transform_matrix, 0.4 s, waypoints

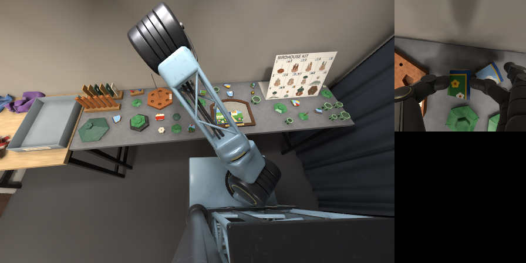R 771 302 42, 27 1 -96, 13 -99 3, 35, tips 0 -31 158, 30 96 176, 0 27 160, -30 97 175. Base. Head -2 63. Camera 3 202 804, 45 -1 -89, -3 -100 0
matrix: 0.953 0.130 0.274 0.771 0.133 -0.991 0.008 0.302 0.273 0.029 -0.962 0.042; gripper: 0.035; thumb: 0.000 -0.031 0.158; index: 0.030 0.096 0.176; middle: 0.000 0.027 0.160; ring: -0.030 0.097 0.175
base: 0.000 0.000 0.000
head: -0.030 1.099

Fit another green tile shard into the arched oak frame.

matrix: 0.961 -0.049 0.272 0.745 -0.039 -0.998 -0.040 0.260 0.273 0.028 -0.961 0.058; gripper: 0.020; thumb: 0.000 -0.027 0.156; index: 0.030 0.094 0.176; middle: 0.000 0.019 0.157; ring: -0.030 0.094 0.176
head: -0.028 1.099
